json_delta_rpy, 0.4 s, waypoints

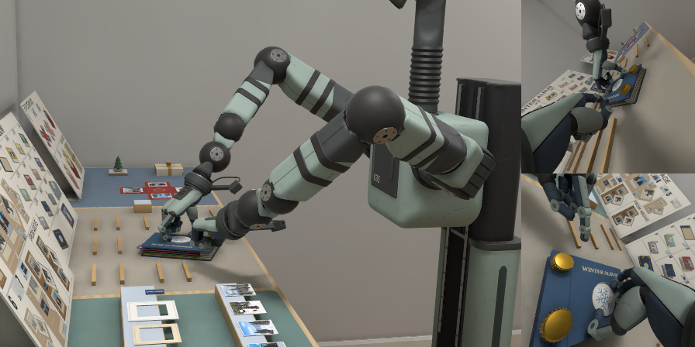R 556 -93 20, 0 0 -100, 90 44 0, 26, tips 14 12 91, 13 66 91, 5 36 62, -8 34 55. L 523 53 30, 19 -31 -93, -48 80 -36, 0, tips 27 -66 80, 24 -93 102, 5 -34 54, -8 -32 49. Base. Camera 728 1394 469, -22 -96 -19, -97 22 3

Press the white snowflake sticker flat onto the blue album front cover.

{"right": {"position": {"x": 4.3, "y": 1.1, "z": 0.0}, "rotation": {"roll": 0.0, "pitch": 0.1, "yaw": -3.6}, "grip": 0.29, "thumb": {"thumb_x": -1.1, "thumb_y": 1.7, "thumb_z": 0.1}, "index": {"index_x": 0.8, "index_y": -2.8, "index_z": -0.8}, "middle": {"middle_x": 0.0, "middle_y": 0.0, "middle_z": -4.3}, "ring": {"ring_x": 0.0, "ring_y": 0.0, "ring_z": -3.0}}, "left": {"position": {"x": 0.1, "y": 0.4, "z": -0.4}, "rotation": {"roll": 0.2, "pitch": 0.0, "yaw": 0.2}, "thumb": {"thumb_x": 0.2, "thumb_y": -0.8, "thumb_z": 0.1}, "index": {"index_x": -0.3, "index_y": 1.4, "index_z": 0.5}, "middle": {"middle_x": -0.1, "middle_y": 0.5, "middle_z": 0.2}, "ring": {"ring_x": 0.0, "ring_y": -0.1, "ring_z": 0.7}}, "base": {"forward": -0.1, "left": -0.6, "turn_left": 0.0}}
